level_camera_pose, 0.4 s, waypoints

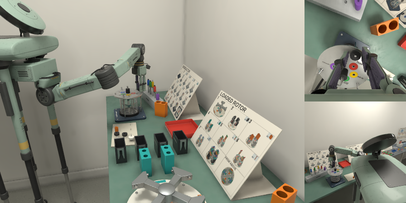R -91 444 1388, 0 100 0, 65 0 -76, 37. Base. Camera 624, -1 36 93, 100 3 0
R477611597500600500565500424037 B500500500

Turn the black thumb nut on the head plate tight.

R477611597500600500600500510037
